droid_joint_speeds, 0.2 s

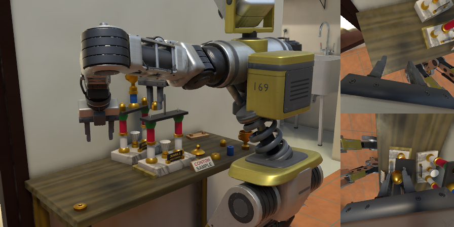R joints 86 0 -79 90 86 -101 -19, 371 81 248, 0 0 -100, 95 31 0, 26. L joints 48 109 -62 137 88 -47 4, 318 342 206, 37 -20 -91, -48 -88 0, 54. Torso joints 367. Base. Camera -617 893 532, 72 -65 -24, -67 -74 -1

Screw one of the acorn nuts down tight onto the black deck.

[-0.02, -0.10, -0.04, -0.38, -0.06, 0.05, -0.32, 0.99, 0.00, 0.00, 0.00, 0.00, 0.00, 0.00, 0.00, 0.51, 0.000, 0.000, 0.000, 0.00]
